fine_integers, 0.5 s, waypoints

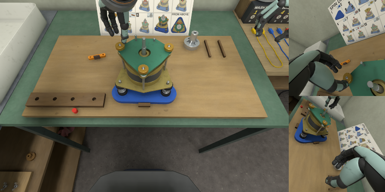R 495 -304 1023, 0 1 -100, 59 81 0, 29, tips 12 18 105, 20 60 105, 6 60 105. L 503 63 1016, 0 -1 -100, -77 -64 0, 29, tips 13 -18 105, 20 -60 105, 5 -60 105. Base. Head 0 46. Camera 202 -2 1239, 49 0 -87, 0 -100 0
49526,-30387,102339,-9665,-29882,-83,2928,1217,1815,10476,1987,5982,10509,567,6024,10526,50293,6280,101569,28403,-13256,105,2903,1315,-1839,10457,2023,-6027,10509,548,-5977,10478,0,0,0,-3,7989

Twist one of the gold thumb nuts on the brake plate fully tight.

49525,-30354,102341,-9661,-29880,-93,2920,1233,1813,10481,1990,5985,10507,489,5990,10523,50457,6348,100353,29415,-10913,58,2880,1347,-1892,10429,2025,-6032,10507,549,-5995,10484,0,-2,-1,1,7990
